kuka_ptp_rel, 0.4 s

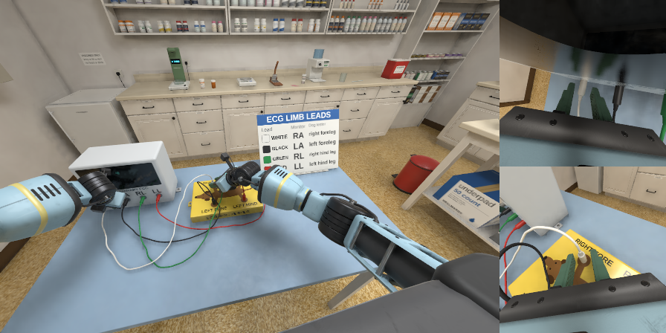R joints 77 12 -63 60 -119 36 -11, 694 4 68, 55 58 -60, 73 -68 1, 30. L joints 105 37 -113 66 -123 59 -143, 676 409 58, 44 40 -81, -6 -88 -47, 30. Torso joints 463. Base. Camera 160 -21 572, 75 -18 -63, -24 -97 0

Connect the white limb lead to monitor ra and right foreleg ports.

R: PTP_REL {A1 -0.28, A2 5.22, A3 0.54, A4 9.80, A5 -2.93, A6 3.65, A7 5.98}
L: PTP_REL {A1 2.39, A2 2.59, A3 -0.15, A4 6.83, A5 -1.09, A6 3.89, A7 3.41}
